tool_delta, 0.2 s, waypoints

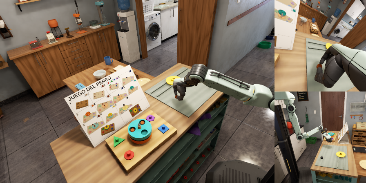R 163 608 721, -12 99 -1, -14 -1 99, 6, tips 23 37 129, 24 71 131, 8 52 83, -13 49 73. Base. Camera 1590, -8 59 80, 99 13 0

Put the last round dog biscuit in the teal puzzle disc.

R546458499500500504497t500502499i500497499m500500500r500500500 B500500500
